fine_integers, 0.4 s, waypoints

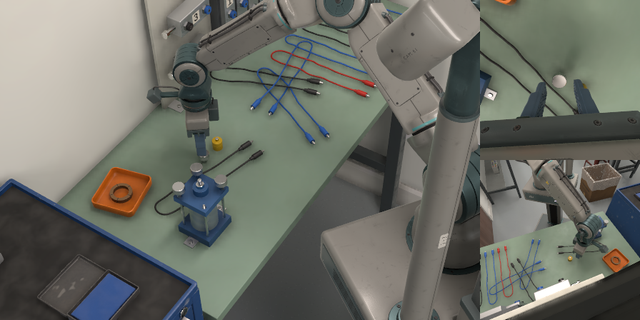R 519 350 61, -1 0 -100, 96 -29 -1, 40. Base. Camera -678 629 1336, 65 -20 -74, -34 -94 -5
51940,34977,6106,-25210,-18665,103,4003,0,0,0

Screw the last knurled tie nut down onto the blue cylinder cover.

51826,34946,3064,-25260,-18612,76,4003,0,6,3
